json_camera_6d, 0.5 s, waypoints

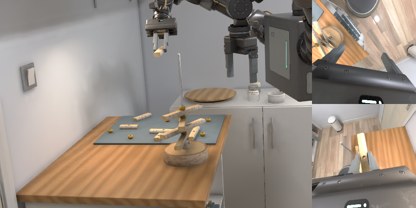R 15 -198 1697, -5 86 -51, -98 4 17, 24. L 261 -86 1456, 8 97 24, 42 19 -89, 110. Base. Camera 611, -8 -97 -24
{"right": {"position": [0.015, -0.198, 1.697], "rotation": [-0.167, -0.508, -0.845, -0.985, 0.039, 0.171], "gripper": 0.024}, "left": {"position": [0.261, -0.086, 1.456], "rotation": [0.904, -0.173, 0.392, 0.421, 0.191, -0.887], "gripper": 0.110}, "base": [0.000, 0.000, 0.000]}

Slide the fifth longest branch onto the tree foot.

{"right": {"position": [0.051, -0.211, 1.650], "rotation": [-0.161, -0.509, -0.846, -0.986, 0.042, 0.162], "gripper": 0.000}, "left": {"position": [0.261, -0.086, 1.456], "rotation": [0.904, -0.173, 0.392, 0.421, 0.191, -0.887], "gripper": 0.110}, "base": [0.000, 0.000, 0.000]}
